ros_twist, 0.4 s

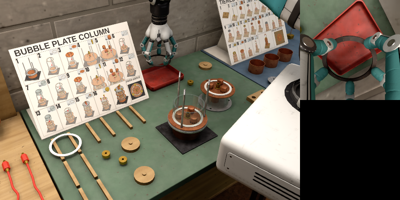R 692 -301 102, -1 1 -100, 96 -29 -1, 81, tips 0 -48 146, 47 -16 146, 29 39 146, -29 40 146, -48 -16 146. Base. Camera 38 544 679, 51 -62 -60, -77 -64 0

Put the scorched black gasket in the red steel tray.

twist: {linear: {x: 0.001, y: -0.002, z: -0.014}, angular: {x: 0.00, y: 0.00, z: 0.00}}
gripper: {position: 0.067}
thumb: {thumb_x: 0.000, thumb_y: 0.000, thumb_z: 0.000}
index: {index_x: 0.000, index_y: 0.000, index_z: 0.000}
middle: {middle_x: 0.000, middle_y: 0.000, middle_z: 0.000}
ring: {ring_x: 0.000, ring_y: 0.000, ring_z: 0.000}
little: {little_x: 0.000, little_y: 0.000, little_z: 0.000}
cmd_vel: {linear: {x: 0.000, y: 0.000}, angular: {z: 0.000}}
